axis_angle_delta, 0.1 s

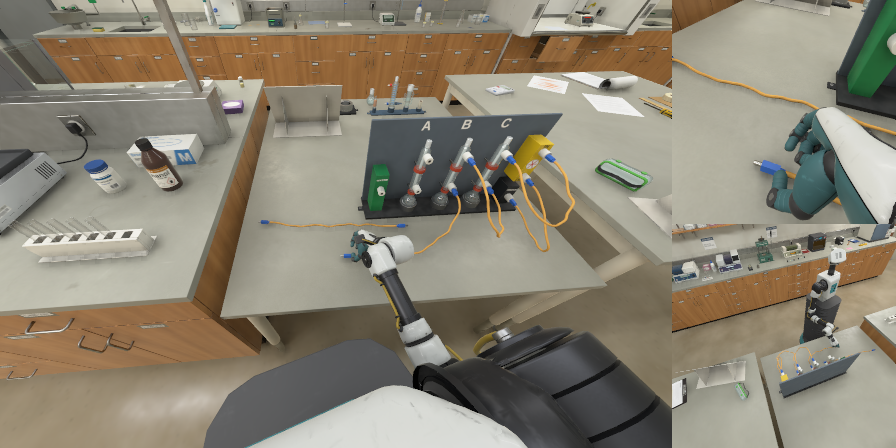R 467 -229 38, 15 46 -88, 95 -32 -1, 14, tips 17 26 106, 17 67 108, 7 43 74, -10 40 66, -21 39 59. Base. Head -19 49. Camera 75 -30 708, 61 -22 -77, -33 -94 1

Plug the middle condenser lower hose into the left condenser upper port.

position: 0.2 0.6 -2.2; gripper: 1.4; thumb: 0.0 -0.1 0.0; index: 0.0 0.0 0.0; middle: 0.0 0.0 0.0; ring: 0.0 0.0 0.0; little: 0.0 0.0 0.0
base: 0.0 0.0 0.0
head: -0.1 0.0
